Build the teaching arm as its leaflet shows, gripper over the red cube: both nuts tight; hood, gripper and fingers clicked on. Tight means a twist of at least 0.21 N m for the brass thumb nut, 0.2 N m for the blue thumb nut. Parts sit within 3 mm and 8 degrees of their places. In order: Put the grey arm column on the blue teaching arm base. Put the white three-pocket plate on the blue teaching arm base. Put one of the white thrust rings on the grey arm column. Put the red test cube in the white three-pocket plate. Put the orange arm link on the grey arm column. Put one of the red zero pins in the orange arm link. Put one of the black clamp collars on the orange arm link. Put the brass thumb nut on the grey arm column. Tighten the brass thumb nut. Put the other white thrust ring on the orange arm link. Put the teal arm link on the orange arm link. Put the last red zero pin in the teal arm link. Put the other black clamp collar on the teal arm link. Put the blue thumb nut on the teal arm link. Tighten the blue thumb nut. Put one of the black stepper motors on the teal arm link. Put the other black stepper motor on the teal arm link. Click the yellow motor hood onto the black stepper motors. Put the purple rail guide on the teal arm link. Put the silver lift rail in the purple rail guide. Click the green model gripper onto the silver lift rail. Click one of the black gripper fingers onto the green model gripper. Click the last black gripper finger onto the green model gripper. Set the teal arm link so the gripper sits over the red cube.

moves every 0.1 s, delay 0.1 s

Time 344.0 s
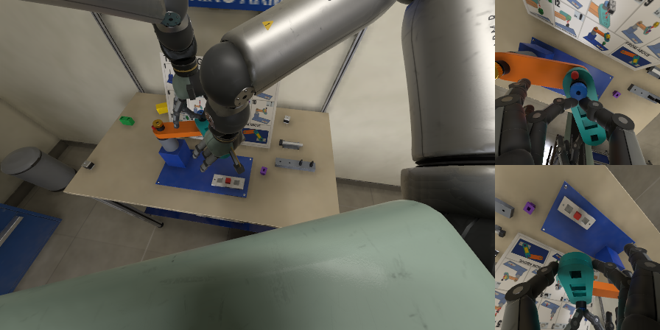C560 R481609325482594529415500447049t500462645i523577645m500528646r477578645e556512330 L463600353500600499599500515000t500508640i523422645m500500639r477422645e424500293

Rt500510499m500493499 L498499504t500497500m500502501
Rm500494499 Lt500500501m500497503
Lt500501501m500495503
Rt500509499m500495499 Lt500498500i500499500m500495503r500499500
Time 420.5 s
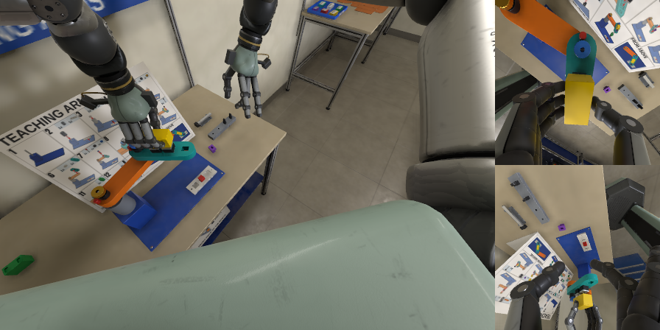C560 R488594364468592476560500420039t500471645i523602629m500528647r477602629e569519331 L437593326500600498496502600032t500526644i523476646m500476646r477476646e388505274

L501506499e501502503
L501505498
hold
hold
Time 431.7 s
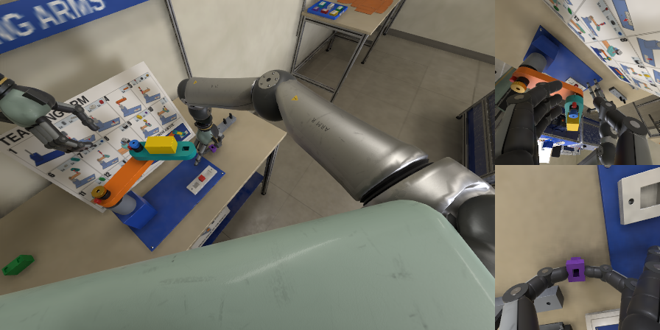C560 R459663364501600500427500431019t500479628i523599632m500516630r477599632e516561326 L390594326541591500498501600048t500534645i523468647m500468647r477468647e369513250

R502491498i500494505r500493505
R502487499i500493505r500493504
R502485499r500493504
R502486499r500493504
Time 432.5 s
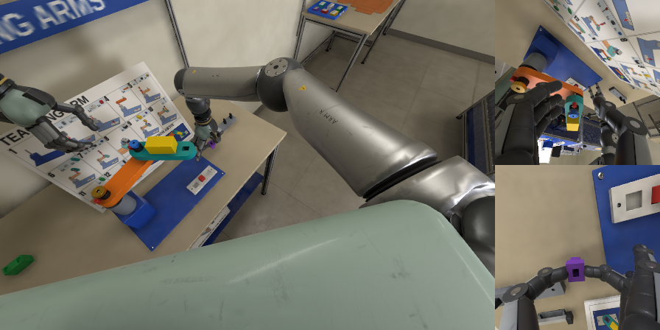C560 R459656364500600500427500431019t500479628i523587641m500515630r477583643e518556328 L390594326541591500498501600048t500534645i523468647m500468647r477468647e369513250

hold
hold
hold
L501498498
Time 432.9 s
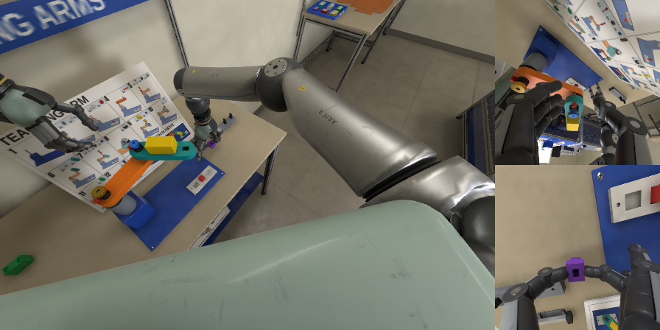C560 R459656364501600500427500431019t500479628i523582644m500515630r477578645e518556328 L390594326541591500498501600048t500534645i523468647m500468647r477468647e369513250

L499497497501499501500
L497496496
L495495495500498500500
L494494494500497500500
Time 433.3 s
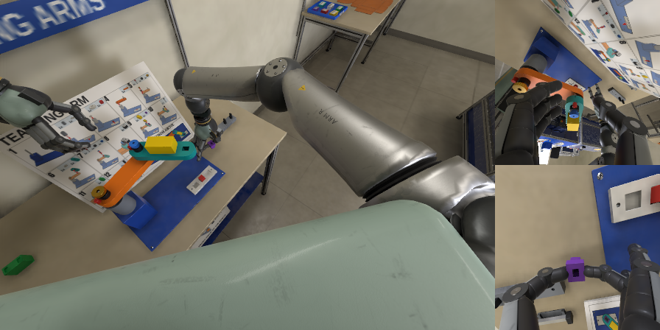C560 R459656364501600500427500431019t500479628i523582644m500515630r477578645e518556328 L389593325540592501497500600048t500534645i523468647m500468647r477468647e369513248

L493494494501496501500e500496493
L493493492501496501500e500495491
L492492491501496501500e499496491
L491492490501495501500e499496490
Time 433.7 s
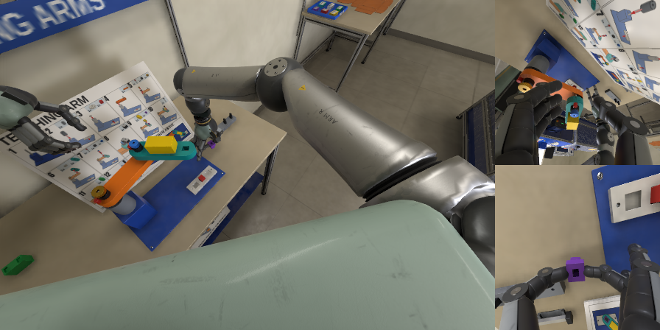C560 R459655364501600500427500431019t500479628i523582644m500515630r477578645e518556328 L385590322539592505491499600048t500534645i523468647m500468647r477468647e368512244

L490492489501495500500e499497488
L490492488501495500500e498498487
L490493487501494500500e498498485
L490493487501493499500e498499484
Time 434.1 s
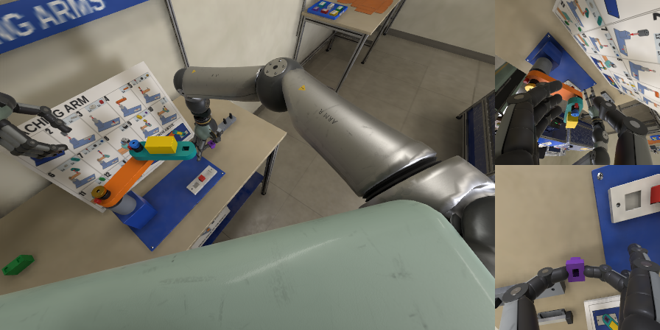C560 R459656364501600500427500431019t500479628i523582644m500515630r477578645e518557328 L380587318539592509483497599048t500534645i523468647m500468647r477468647e367511237

L491493486501493499500e498501483
L492494485501494499500e498501483
L493495485501494498500e497503482
L494496486502493498500e497504481
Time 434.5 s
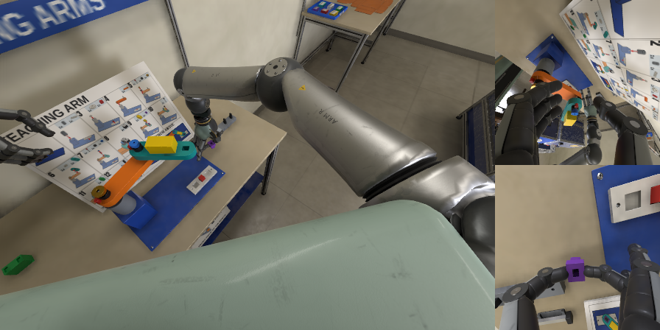C560 R459656364501600500427500431019t500479628i523582644m500515630r477578645e518556328 L376585312539591515473496596048t500534645i523468647m500468647r477468647e365512228

L495497486502493497500e497506481
L497497486502494496500e497508482
L500499486501494496500e497509483
R502499499 L503500488501494496500e497511483
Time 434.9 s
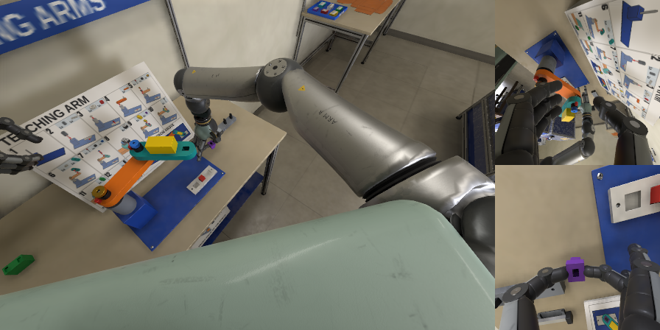C560 R459656364501600500427500431019t500479628i523582644m500515630r477578645e518557328 L374584307542588522463495593048t500534645i523468647m500468647r477468647e364516218

L505502489502495495500e497513484
L507502491502495494500e497514485
L511502492502496494500e497516488
L514503494502497493500e497517490
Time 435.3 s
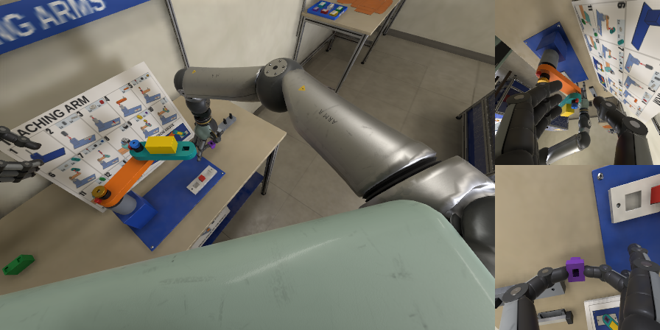C560 R459656365501600500427500431019t500479628i523582644m500515630r477578645e518557328 L376585303547584528455496589048t500534645i523468647m500468647r477468647e362522209

L516504496501498493500
L519504498501498493500
L522503499502499493500
L524502501502501493500e495522499
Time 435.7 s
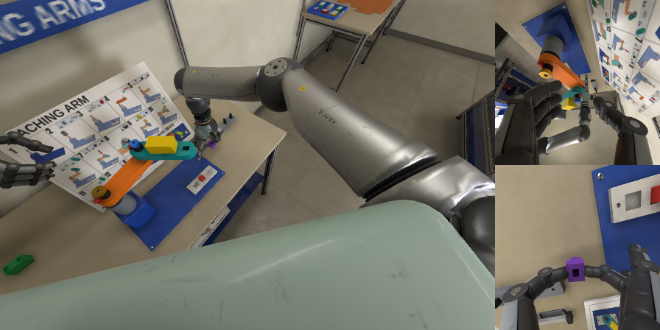C560 R459656365501600500427500431019t500479628i523582644m500515630r477578645e518556328 L383587303555578531452498588048t500534645i523468647m500468647r477468647e361530205

L527501502502501493500e496525504
L529500503501502494500e495524506
L531498505501503494500e495522510
L533498505501504494500e495521512
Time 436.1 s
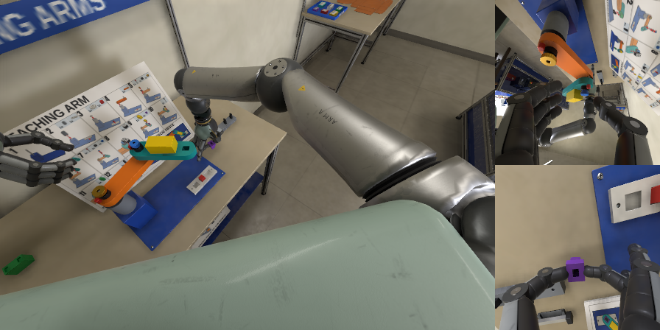C560 R460656365501600500427500431019t500479628i523582644m500515630r477578645e518557328 L395587305563571532454501589048t500534645i523468647m500468647r477468647e359539205

L534496505501505495500e496518514
L534495505501506496500
L535494504501506497500
L536493503501506498500e497514519
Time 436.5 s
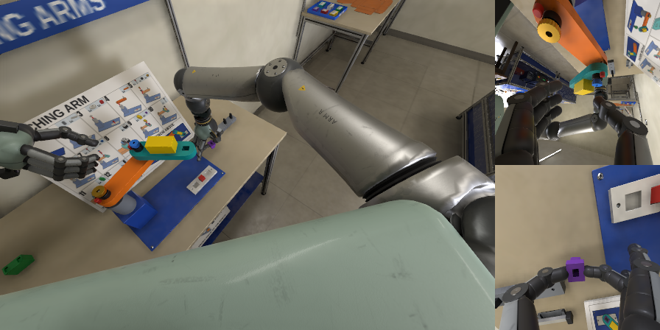C560 R459656365501600500427500431019t500479628i523582644m500515630r477578645e518557328 L409586307570566527461503592048t500534645i523468647m500468647r477468647e358547210

L536492502501507498500e497508520
L535491501501507499500e498504521
L534492500500507500500e498501522
L532493498500507501500e499499522
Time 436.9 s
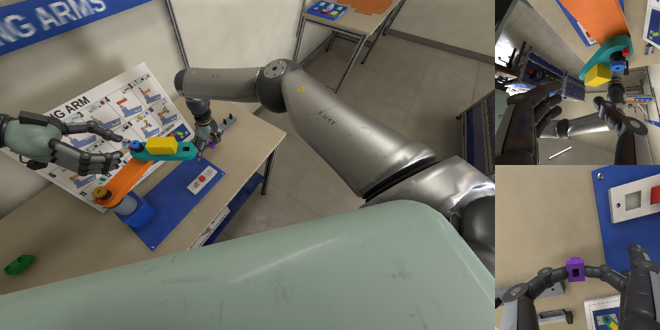C560 R459656365501600500427500431019t500479628i523582644m500515630r477578645e518557328 L424583308574565521471503596048t500534645i523468647m500468647r477468647e357551218

L530492497500508502500e499495523
L529493495500507503500e500493521
L527493494500507504500e500491521
L524494493500506504500e502491519
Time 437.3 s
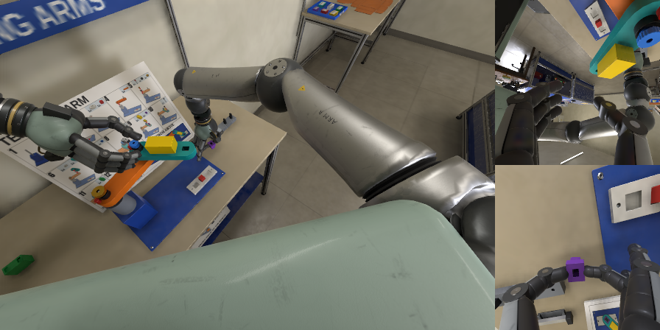C560 R459656364501600500427500431019t500479628i523582644m500515630r477578645e518557328 L437580307573568512482502598048t500534645i523468647m500468647r477468647e357548227

L522495493500506505500e502488519
L520496492500505506500e504486518
L518497492500505506500e502485515
L516498492500505506500e503484514
